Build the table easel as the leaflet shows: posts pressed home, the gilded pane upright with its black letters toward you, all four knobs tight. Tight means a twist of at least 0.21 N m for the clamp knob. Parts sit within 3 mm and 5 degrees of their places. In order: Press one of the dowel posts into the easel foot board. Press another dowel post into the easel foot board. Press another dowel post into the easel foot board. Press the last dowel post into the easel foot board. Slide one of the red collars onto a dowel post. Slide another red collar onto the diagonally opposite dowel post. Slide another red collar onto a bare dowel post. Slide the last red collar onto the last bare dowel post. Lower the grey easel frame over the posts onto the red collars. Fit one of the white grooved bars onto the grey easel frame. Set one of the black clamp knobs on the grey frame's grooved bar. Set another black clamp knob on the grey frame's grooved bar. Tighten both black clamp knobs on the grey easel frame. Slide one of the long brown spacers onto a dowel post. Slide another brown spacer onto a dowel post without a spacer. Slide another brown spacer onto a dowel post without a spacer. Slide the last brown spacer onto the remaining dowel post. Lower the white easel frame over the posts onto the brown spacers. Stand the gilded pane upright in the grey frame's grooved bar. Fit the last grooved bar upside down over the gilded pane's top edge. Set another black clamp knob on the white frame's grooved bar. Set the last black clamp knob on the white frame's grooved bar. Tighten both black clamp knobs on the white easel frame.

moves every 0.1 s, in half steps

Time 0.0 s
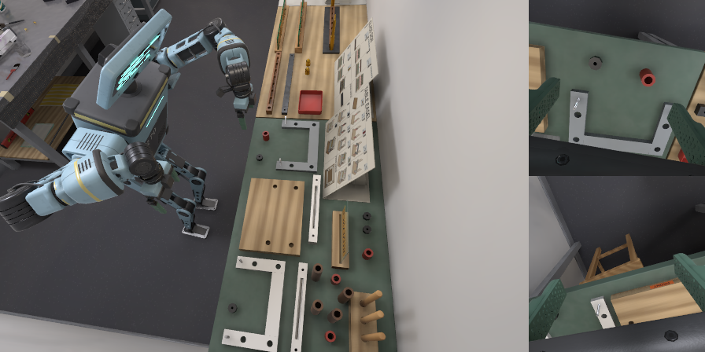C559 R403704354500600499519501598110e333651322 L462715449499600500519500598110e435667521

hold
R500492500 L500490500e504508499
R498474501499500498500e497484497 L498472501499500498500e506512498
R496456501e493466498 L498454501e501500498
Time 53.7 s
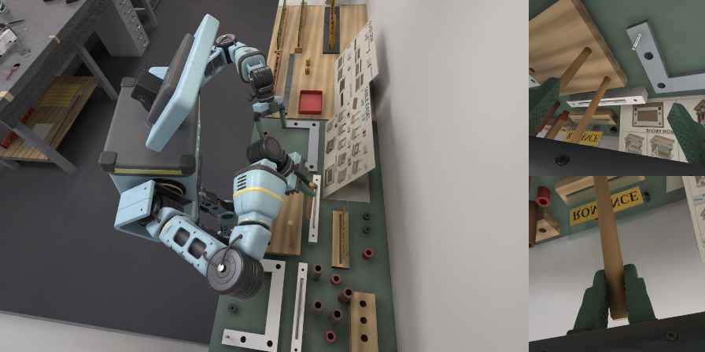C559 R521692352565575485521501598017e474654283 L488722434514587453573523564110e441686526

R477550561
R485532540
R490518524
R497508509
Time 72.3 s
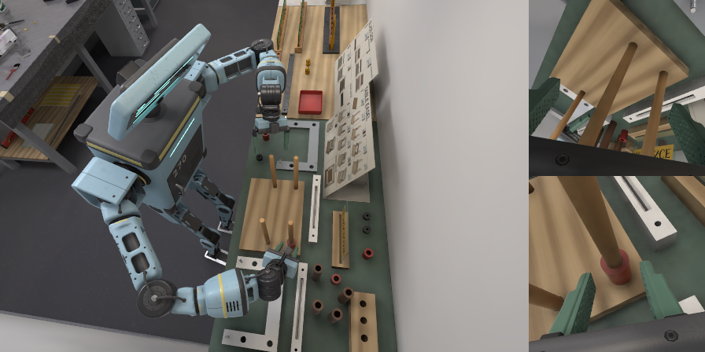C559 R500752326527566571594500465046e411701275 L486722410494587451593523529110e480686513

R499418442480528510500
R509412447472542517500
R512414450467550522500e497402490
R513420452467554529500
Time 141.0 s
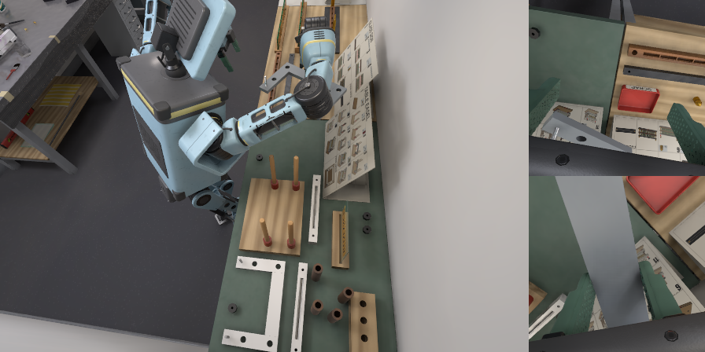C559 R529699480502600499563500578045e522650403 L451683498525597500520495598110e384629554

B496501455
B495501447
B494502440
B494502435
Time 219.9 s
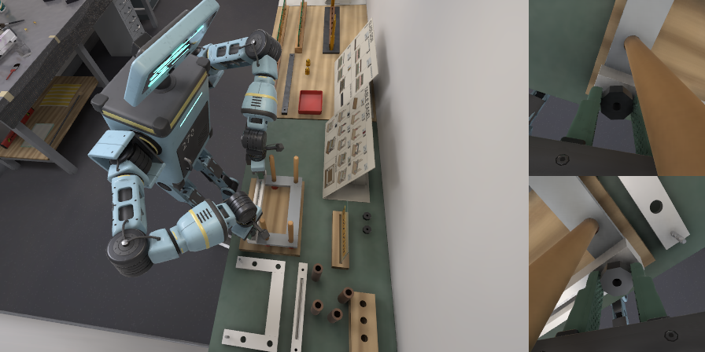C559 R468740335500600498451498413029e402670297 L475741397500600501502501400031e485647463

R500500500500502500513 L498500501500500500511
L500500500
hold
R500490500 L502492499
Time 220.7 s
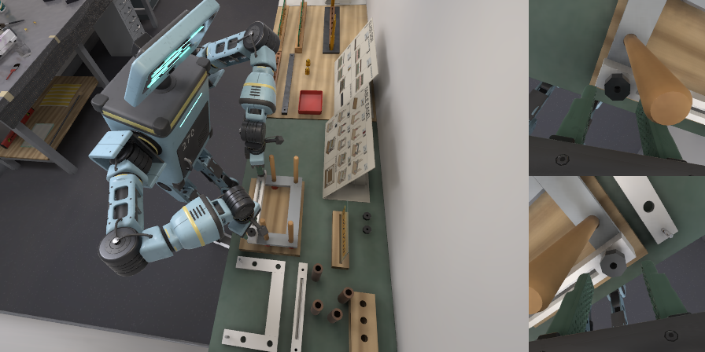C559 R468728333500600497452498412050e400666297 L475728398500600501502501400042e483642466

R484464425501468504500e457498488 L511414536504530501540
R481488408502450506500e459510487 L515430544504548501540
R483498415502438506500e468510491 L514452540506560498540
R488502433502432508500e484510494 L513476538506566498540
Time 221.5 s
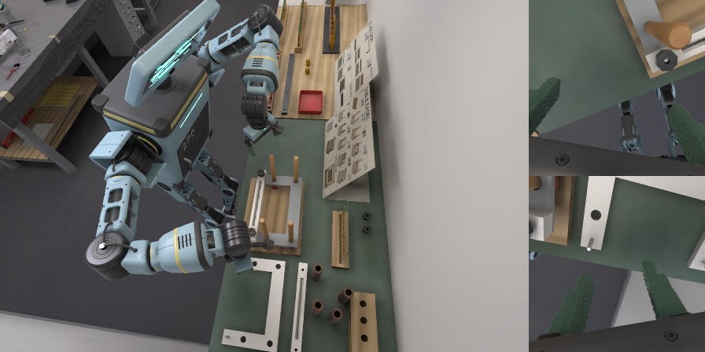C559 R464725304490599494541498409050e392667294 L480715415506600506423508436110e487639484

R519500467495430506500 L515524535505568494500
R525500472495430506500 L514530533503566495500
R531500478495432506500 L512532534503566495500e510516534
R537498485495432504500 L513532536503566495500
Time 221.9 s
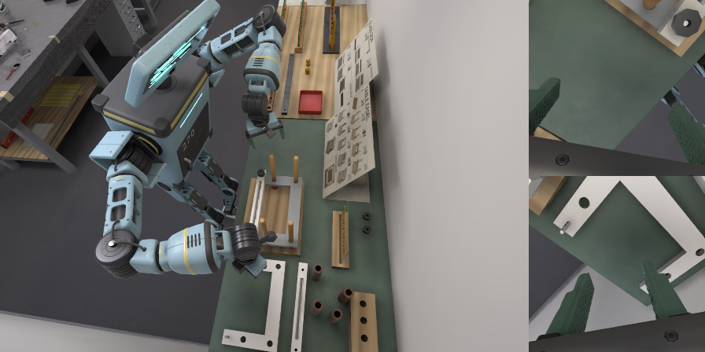C559 R470725298490598486581499441050e397667296 L483721422512599503402513483110e490644492

R545498491493432504500e533490513 L515532535502566493500
R551500497492432502500e540490515 L514534533500566494500
R559498503492430502500e541492517 L514532533498568494500
R563500508492430502500e541496517 L512532534498568494500
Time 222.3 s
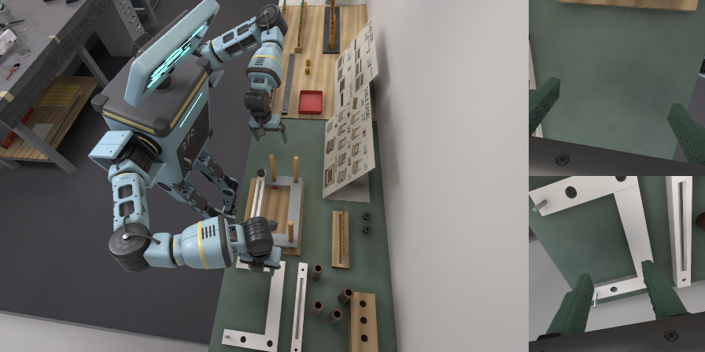C559 R482725298497597477599501490050e405665299 L486729430516599495407517533110e492649502

R566500510492432500500e536498516 L512532532498566494500
R566500510493432498500e532500516 L512532532499566496500
R566498512493432496500e527500515 L510530533497566497500
R566498512493432496500e527502515 L509532531494566495500
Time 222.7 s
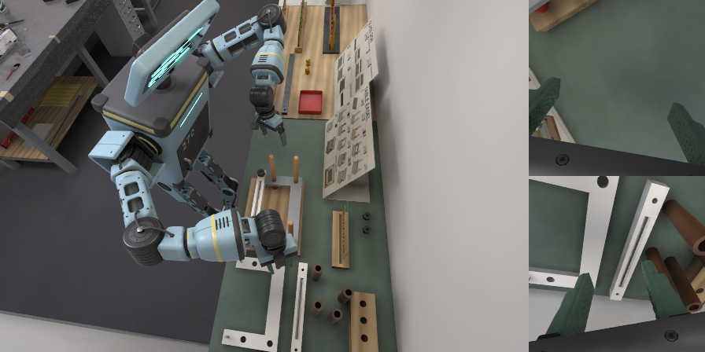C559 R497725301510596474591501540050e413665303 L489736437515598485435521573110e492655515

R566502512493432498500e527506515 L508536533497566497500
R567498513494432495500 L509528529497560497500
R565498514496432495500 L507524525495552497500
R558498512496438495500 L505518517496538499500
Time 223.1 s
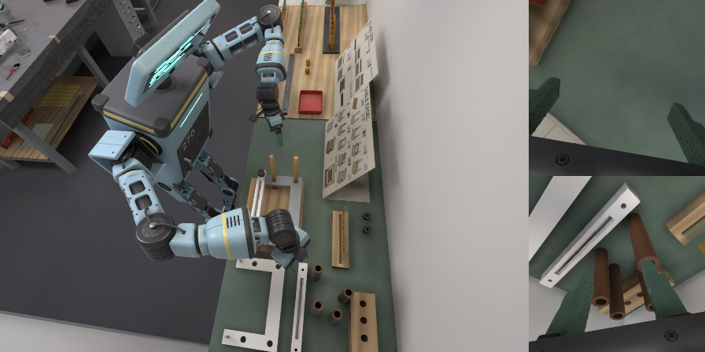C559 R511725304524595480560502580050e419667306 L490742442508597476471525592110e489662527

R551500510496448495500 L502512512498524501500
R538500508496460495500 L502506506500514500500
R525500505499474496500
R513498502499486498500
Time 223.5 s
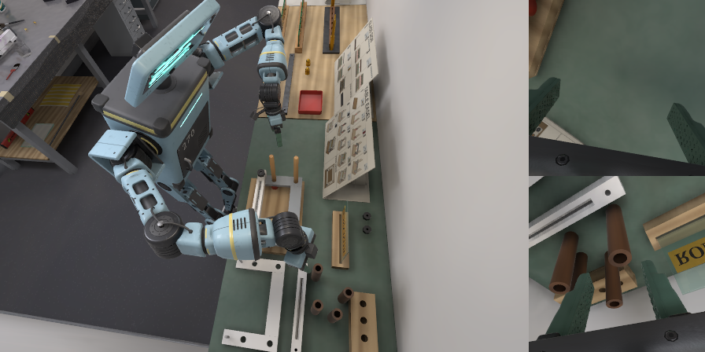C559 R518725306531594486537502593050e423669308 L491743444506597475480526595110e489664530

hold
hold
hold
R504512499
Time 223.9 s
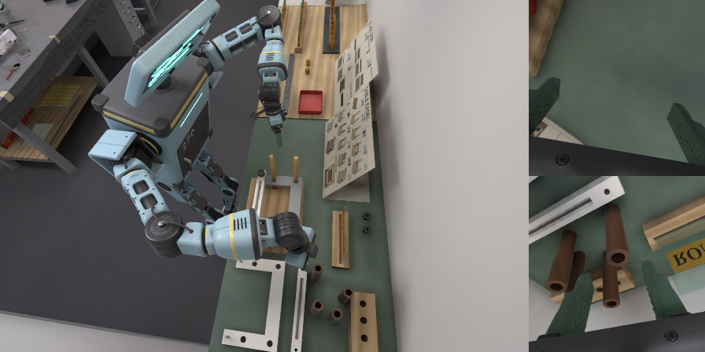C559 R519725306531594486536502593050e423669308 L491743444506597475480526595110e489664530

R508526498
R513542496
R517548493
R517548493
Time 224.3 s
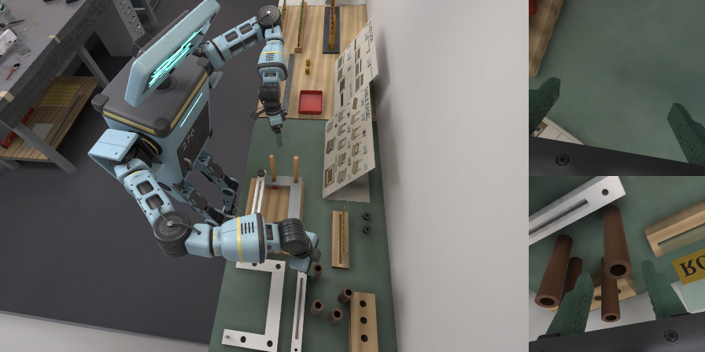C559 R522734305531594486536502593050e426674310 L491743444506597475480525594110e489664530

R515542494
R515540494
R513538494
R511530497
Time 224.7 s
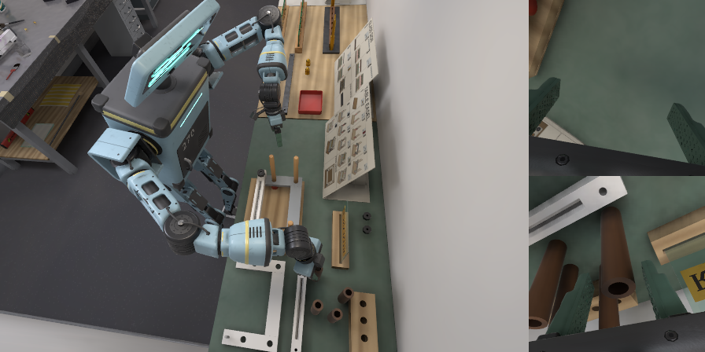C559 R524743304531594486536502593050e430679313 L491743444506597475480526594110e489664530

R508522498
hold
hold
hold
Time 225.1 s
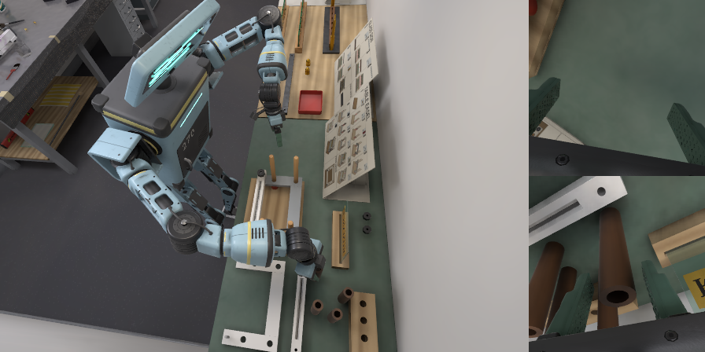C559 R525745304531594486536502593050e431680314 L491743444506597475480526594110e489664530

hold
R500500500500500500460
R500500500500500500460
R500500500500500500460
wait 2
R500500500500500500465
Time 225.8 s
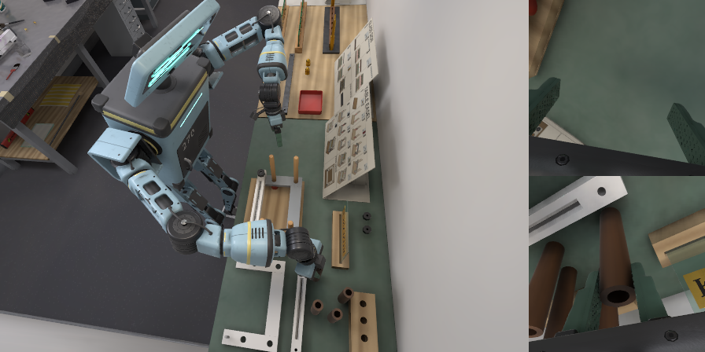C559 R525745304531594486536502593030e431680314 L491743444506597475480526594110e489664530

hold
hold
R500498500
R500484500
R499464502
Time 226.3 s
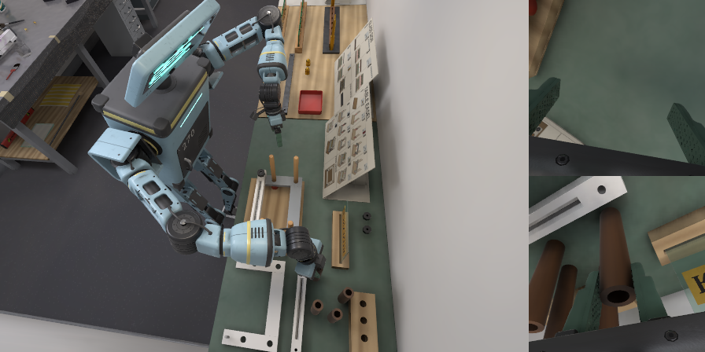C559 R525744304531594486536502593030e431680314 L491743443506597475480525594110e489664530

R496436516
R494414535500498500500e490448495
R491402559500492500500e489440497
R488404579501488502500
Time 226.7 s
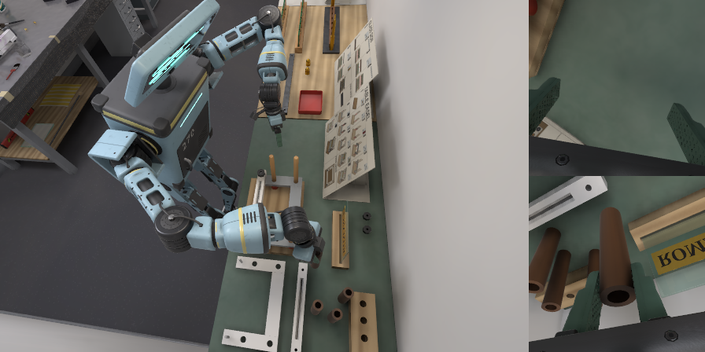C559 R523724313532594487532502595030e429670312 L491743444506597475480526594110e489664530

R486408588501484502500
R486414594500480500500
R486418600500478500500
R483426605501478502500
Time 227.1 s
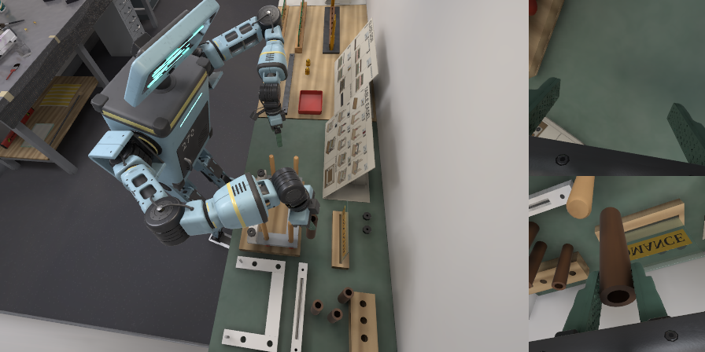C559 R520705334533594491518503598030e427660314 L491743443506597475480525595110e489664530

R485432611501478502500
R484436613502478499500e512460528
R484436613502478499500e514460531
R481438612500478500500e518460539
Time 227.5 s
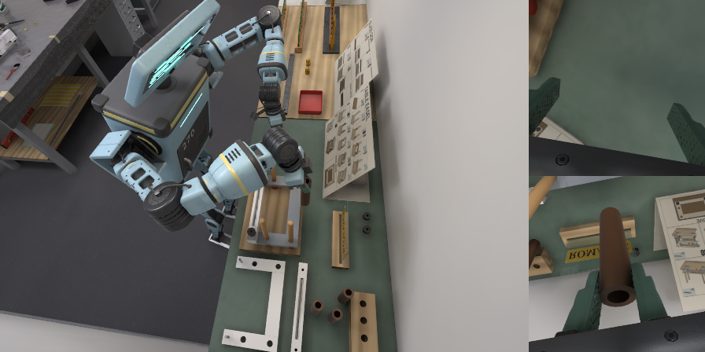C559 R516691359534594497502502600030e430651320 L491743443506597475480525595110e489664530

R482438614500476500500
R484436613500478500500
R485440609501482502500
R485444603500486500500
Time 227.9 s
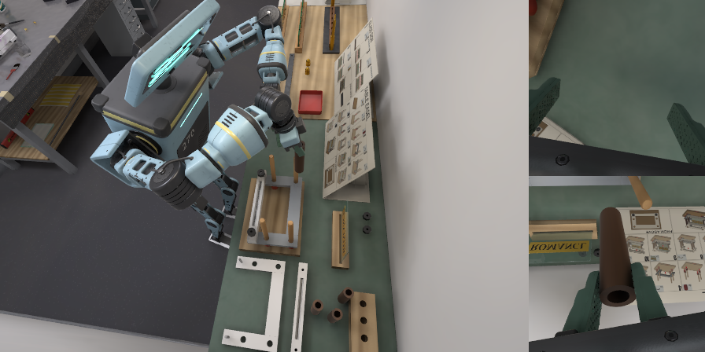C559 R512677383534594502487503599029e435643331 L491743444506597475480525595110e489664530

R488470585502492499500
R491500561
R495518531 L500500500
R498522509500498500500
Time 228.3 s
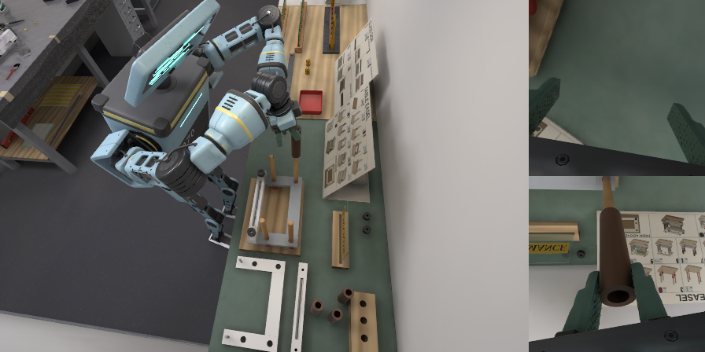C559 R510677394534594503484502599029e438641337 L491743444506597475479526594110e489664530

R500516500
hold
hold
hold
R500504500
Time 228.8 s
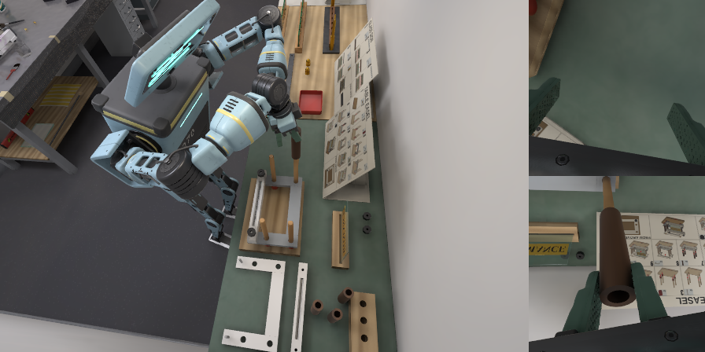C559 R510679394534594503484502599029e438642337 L491743444506597475480526594110e489664530

R499508498
R499512498e497498497
R500512500
R501510502
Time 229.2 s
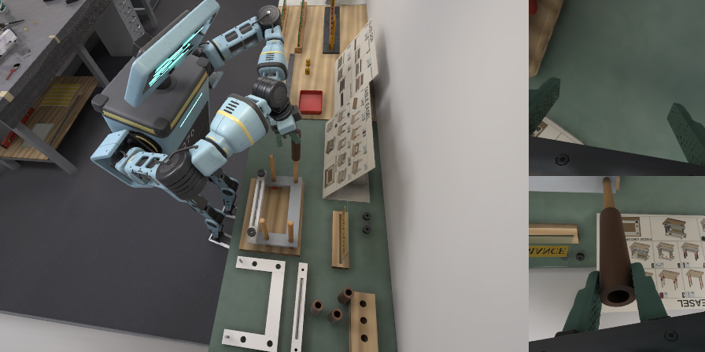C559 R510681394534594503484502599029e438642336 L491743444506597475480526594110e489664530

R500512500
hold
hold
R500500500
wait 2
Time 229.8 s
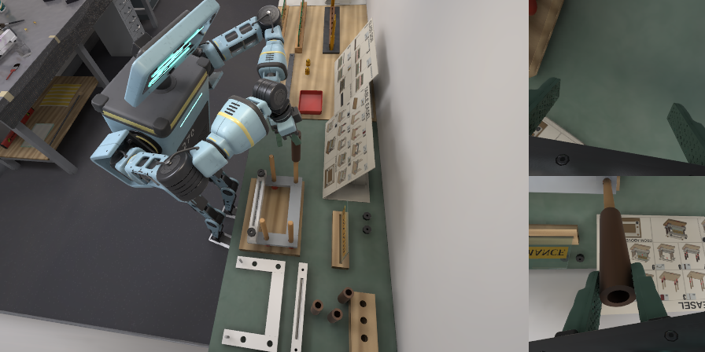C559 R510683394534594503484502599029e438643336 L491743444506597475480526594110e489664530

R500512500
R500526500
R500550500
R499572498
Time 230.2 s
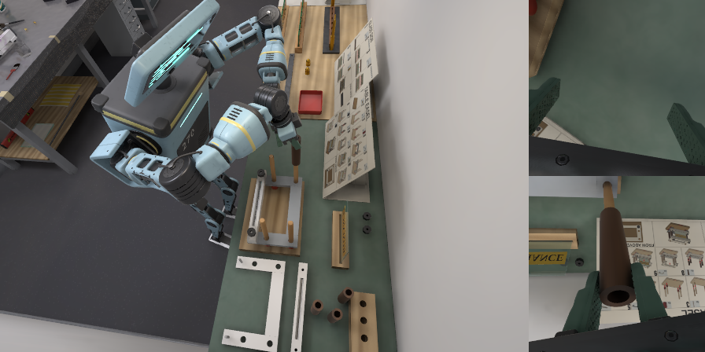C559 R510689394534594503483502599029e439645335 L491743444506597475480526594110e489664530

R500584500
R500584500
R500584500
R500584500e509532495
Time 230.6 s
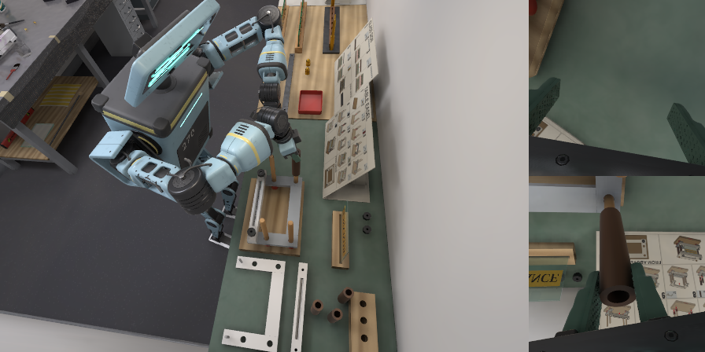C559 R510709394534594504483502599029e441654332 L491743444506597475480526594110e489664530

R500578500e510528499
R500566500
R498552501
R500528500
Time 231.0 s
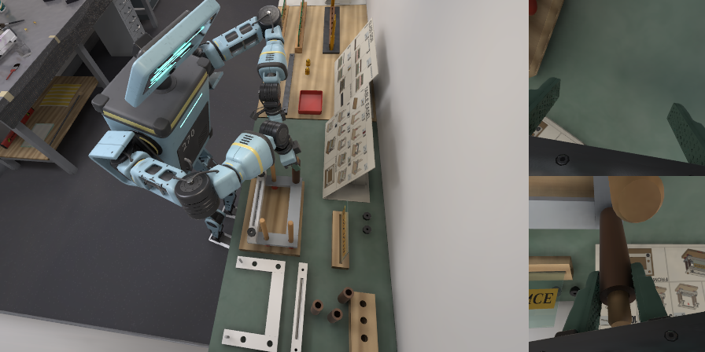C559 R511722394534594504483502599029e443660332 L491743444506597475480526594110e489664530

R500516500
hold
hold
R500502500501500502516
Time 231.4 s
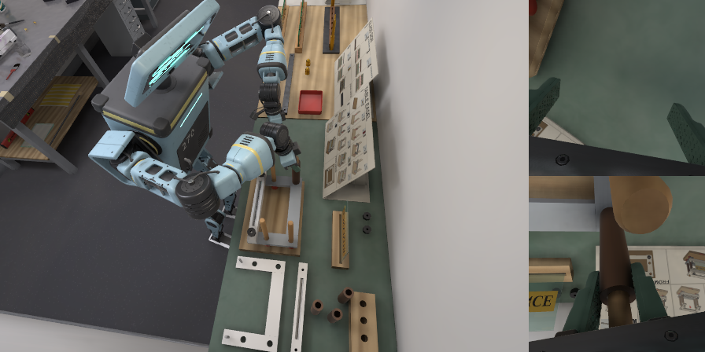C559 R511723394534594504483502599029e443661332 L490743444506597475480526594110e489664530

hold
hold
hold
R498494501
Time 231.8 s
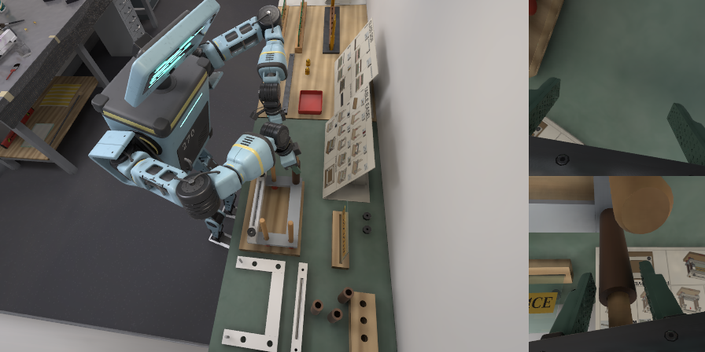C559 R510724394533594504483502599045e443661332 L491743444506597475480526594110e489664530

R493480498499500498500
R491460497499500498504
R493436496
R513430496500502500500
